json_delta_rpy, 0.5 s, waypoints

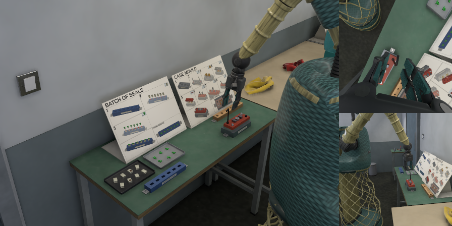R 657 -53 185, 3 14 -99, 84 53 10, 40. Base. Camera -655 904 1058, 78 -37 -50, -43 -90 0

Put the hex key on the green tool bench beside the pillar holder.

{"arm": {"position": {"x": -17.4, "y": -21.2, "z": -4.2}, "rotation": {"roll": 28.7, "pitch": 2.0, "yaw": -20.5}}}
